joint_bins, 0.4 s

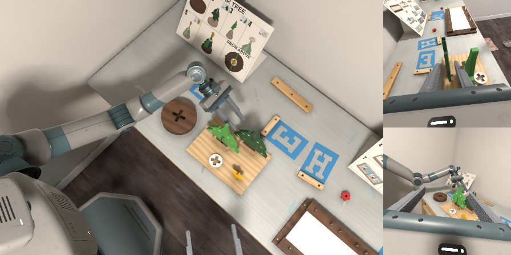R joints -15 44 37 134 -63 62 -38, 425 -299 337, 50 86 -11, 86 -51 -3, 128. L joints 51 1 -15 66 61 -85 125, 777 -49 177, 16 -80 -58, -98 -19 0, 42. Torso joints 742. Base. Camera 362 -295 1392, 20 26 -94, 78 -62 -1

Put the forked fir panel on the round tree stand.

128 128 128 128 128 128 128 255 129 122 125 117 124 136 123 85 128 128 128 128
